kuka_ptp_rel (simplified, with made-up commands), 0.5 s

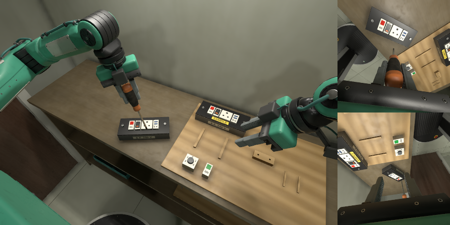R joints 119 74 -109 109 -51 77 123, 506 -322 245, 0 56 -83, -100 1 1, 46. L joints 87 25 -66 111 96 -100 131, 486 20 247, 1 -21 -98, 70 -70 15, 29. Torso joints 582. Base. Camera 195 -291 635, 56 34 -76, 48 -88 -4

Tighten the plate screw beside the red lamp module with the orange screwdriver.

R: PTP_REL {A1 0.46, A2 -0.08, A3 -0.59, A4 -0.17, A5 0.19, A6 -0.06, A7 -0.22}
L: PTP_REL {A1 10.56, A2 10.39, A3 -13.56, A4 4.88, A5 5.67, A6 1.37, A7 14.22}
L: GRIP(18.9)
